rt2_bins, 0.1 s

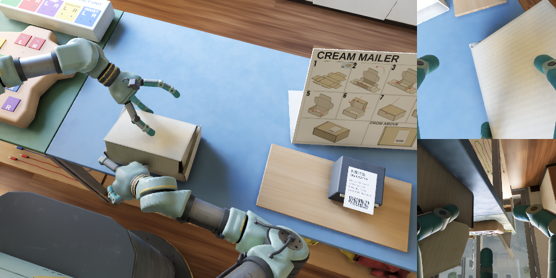R 350 33 86, 23 71 -67, -71 59 38, 74, tips 0 -47 146, 39 22 146, -38 22 147. L 541 -22 119, -10 -77 -63, -96 -9 26, 128, tips 0 72 147, 62 -36 147, -63 -36 147. Base. Camera 166 -278 921, 39 11 -92, 29 -96 1

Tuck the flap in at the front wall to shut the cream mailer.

0 121 128 138 131 136 126 120 128 128 128 128 128 128 128 128 128 128 128 128 128 128 128 32 128 128 128 128 128 128 128 128 128 128 128 128
